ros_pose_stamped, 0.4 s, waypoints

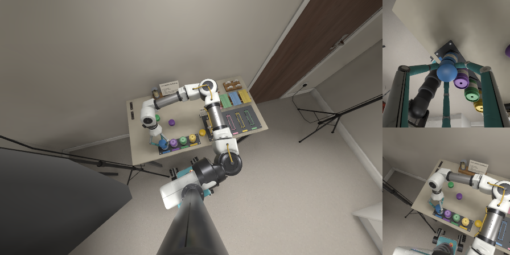R 344 68 111, -29 4 -96, 20 -97 -10, 46, tips 0 -27 198, 25 16 199, -27 16 199. Camera 49 -28 1017, 33 -15 -93, -42 -91 0
pose: {position: {x: 0.3443, y: 0.0683, z: 0.1108}, orientation: {x: -0.983, y: -0.107, z: 0.143, w: 0.036}}
gripper: {position: 0.0461}
thumb: {thumb_x: 0.0000, thumb_y: -0.0267, thumb_z: 0.1978}
index: {index_x: 0.0254, index_y: 0.0160, index_z: 0.1991}
middle: {middle_x: -0.0270, middle_y: 0.0162, middle_z: 0.1989}

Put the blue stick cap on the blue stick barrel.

pose: {position: {x: 0.3363, y: 0.0695, z: 0.1058}, orientation: {x: -0.993, y: -0.108, z: 0.043, w: 0.008}}
gripper: {position: 0.0301}
thumb: {thumb_x: 0.0000, thumb_y: 0.0065, thumb_z: 0.1866}
index: {index_x: -0.0210, index_y: -0.0124, index_z: 0.1766}
middle: {middle_x: 0.0220, middle_y: -0.0098, middle_z: 0.1759}
